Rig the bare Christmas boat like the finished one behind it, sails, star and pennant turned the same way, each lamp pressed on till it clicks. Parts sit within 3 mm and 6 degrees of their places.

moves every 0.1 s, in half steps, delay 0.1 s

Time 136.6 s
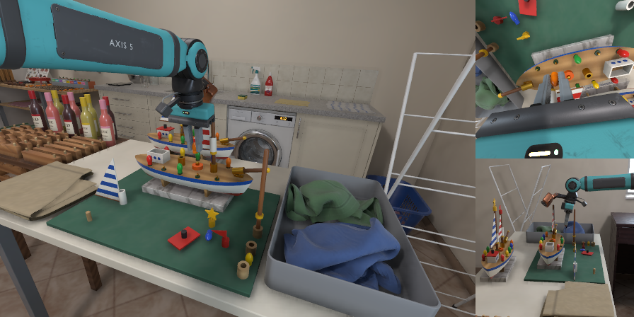C523 R476558398505599516406499534016

R573566508500532497500
R541588505500524497500
R518584501500516497500
R503558498500510500500
R499536498500504500500
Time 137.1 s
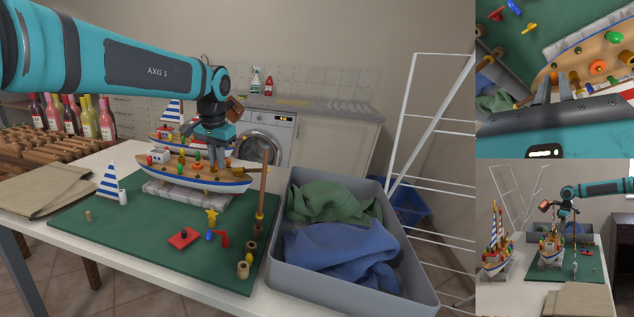C523 R489573400509598515415500553016

hold
hold
R499498498
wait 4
R497498500
hold
hold
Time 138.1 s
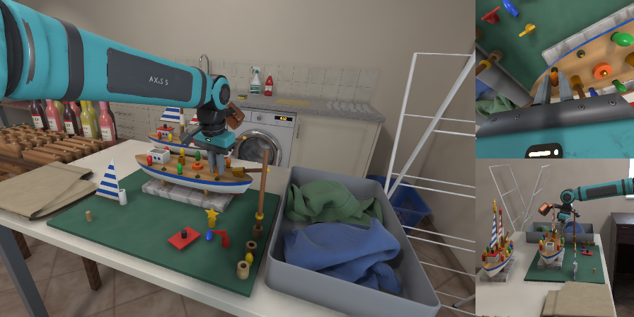C523 R489577399509599515416500554016

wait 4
R499500498
R499502498
R499506498
R499508498
R499512498
